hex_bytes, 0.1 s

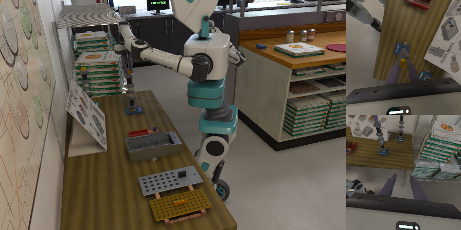R 65 533 1958, -69 71 -16, -22 0 98, 50. L -285 544 1642, 0 100 0, -74 0 -67, 27. Base. Camera 818, -1 46 89, 100 3 0

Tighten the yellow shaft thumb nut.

8008008008008008009CC80080080080080080AACD800800800
